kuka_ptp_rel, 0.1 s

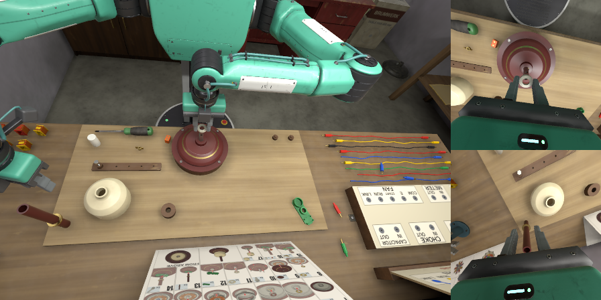R joints 91 50 -80 83 -90 101 -134, 664 -361 205, 0 1 -100, 23 97 1, 36. L joints 97 21 -90 112 96 -90 92, 470 3 173, 1 0 -100, -2 100 0, 28. Torso joints 575. Base. Camera 848 -26 694, -49 16 -86, 6 99 15

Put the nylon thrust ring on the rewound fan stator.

R: PTP_REL {A1 0.36, A2 -1.69, A3 -0.03, A4 -4.38, A5 -0.30, A6 0.18, A7 -6.60}
L: PTP_REL {A1 -0.05, A2 0.03, A3 -0.04, A4 0.19, A5 -0.08, A6 0.05, A7 0.16}
L: GRIP(23.8)
